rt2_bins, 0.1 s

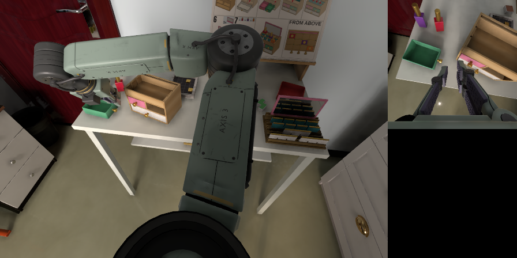R 750 183 117, 52 -14 -84, -13 -99 8, 20. Base. Camera 232 -12 543, 63 -10 -77, -16 -99 0

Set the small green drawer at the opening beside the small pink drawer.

0 130 131 128 128 132 140 212 128 128 128
